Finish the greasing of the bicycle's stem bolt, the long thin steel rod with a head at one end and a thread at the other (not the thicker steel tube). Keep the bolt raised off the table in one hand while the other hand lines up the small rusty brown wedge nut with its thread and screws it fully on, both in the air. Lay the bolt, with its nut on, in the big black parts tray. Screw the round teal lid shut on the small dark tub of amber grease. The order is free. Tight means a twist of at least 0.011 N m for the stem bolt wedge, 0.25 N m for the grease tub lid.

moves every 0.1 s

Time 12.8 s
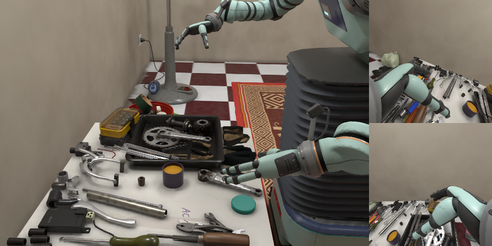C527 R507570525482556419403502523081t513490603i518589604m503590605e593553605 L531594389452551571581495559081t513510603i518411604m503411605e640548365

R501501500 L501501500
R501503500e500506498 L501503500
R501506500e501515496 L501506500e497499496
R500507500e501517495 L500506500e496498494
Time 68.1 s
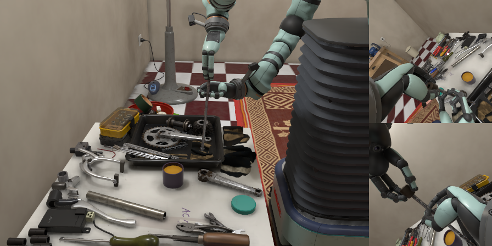C527 R516590466456500410410500544000t516529591i516544592m505538553e596560546 L517574467501600500518500598013t513474604i518448605m503448606e532507423

hold
hold
hold
Le501503499
L501500500e502509498
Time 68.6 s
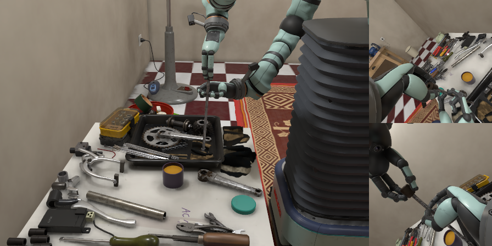C527 R516590466456500410410500544000t516529591i516544592m505538553e596560546 L517574467501600500518500598013t513474604i518448605m503448606e533508423

Lt500489497i500506498m500506498e503511497
Lt500497499i500502499m500502499
Lt500501500i500499500m500499500
Lt500501500i500499500m500498500
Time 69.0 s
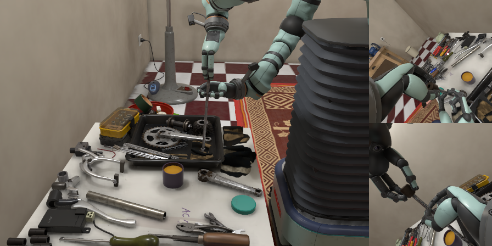C527 R516590466456500410410500544000t516529591i516544592m505538553e596560546 L517574467501600500517500598015t513475604i518447605m503447606e533511422

Lt500501500i500498500m500498500
Lt500502500i500497500m500498500
Lt500506500i500493500m500493500
Lt500510500i500490501m500490500
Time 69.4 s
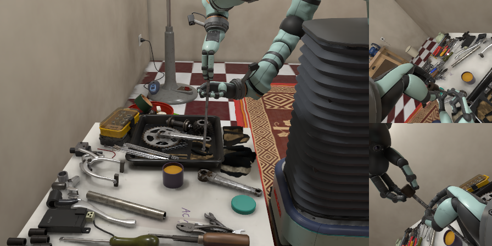C527 R516590466456500410410500544000t516529591i516544592m505538553e596560546 L517574467501600500517500598022t513478604i518443605m503444606e533510422

Li500493500
Li500496500
hold
hold
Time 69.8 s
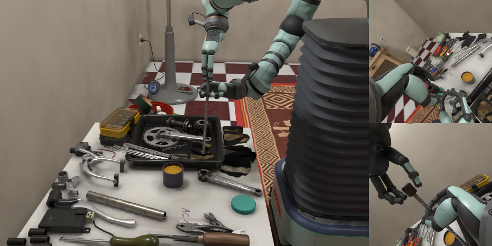C527 R516590466456500410410500544000t516529591i516544592m505538553e596560546 L517574467501600500517500598037t512486604i518436605m503436606e533510422

hold
Lm500500499
L501500500500497501500
L501500499500483501500
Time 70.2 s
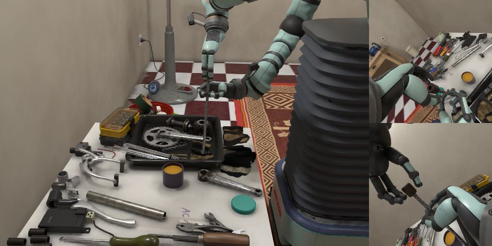C527 R516590466456500410410500544000t516529591i516544592m505538553e596560546 L517574467500600500516500599038t513486604i518436605m503436605e533510423

L501501499500468500500
L501500500500456500500
L502500500500449500500
L502500500500447500500
